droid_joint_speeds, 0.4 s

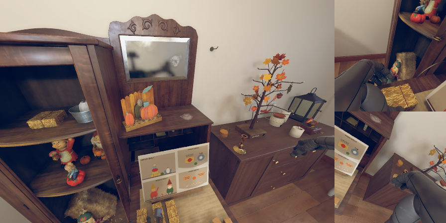R joints 62 104 -33 125 101 -75 20, 312 -398 487, 0 0 -100, 99 14 0, 96, tips 15 -12 123, 21 106 124, 4 106 125, -13 107 122, -28 104 102. L joints -8 1 -43 98 -59 -105 157, 312 152 64, 67 22 -71, 31 -95 0, 60, tips 16 -9 124, 21 -84 125, 4 -83 125, -13 -84 121, -27 -87 109. Torso joints 378. Base. Camera 80 4 768, 89 6 -44, 7 -100 0

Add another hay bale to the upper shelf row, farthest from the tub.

[0.00, 0.00, 0.00, 0.00, 0.00, 0.00, 0.00, 0.00, 0.000, 0.000, 0.000, 0.000, 0.000, 0.000, 0.000, 0.000, 0.000, 0.000, 0.000, 0.000, 0.000, 0.000, 0.000, 0.04, -0.04, 0.01, -0.08, 0.00, 0.02, 0.01, 0.40, -0.001, -0.003, 0.000, 0.000, 0.000, 0.000, 0.000, 0.000, 0.000, 0.000, 0.000, 0.000, 0.000, 0.000, 0.000, 0.000, 0.000, 0.000, 0.000]
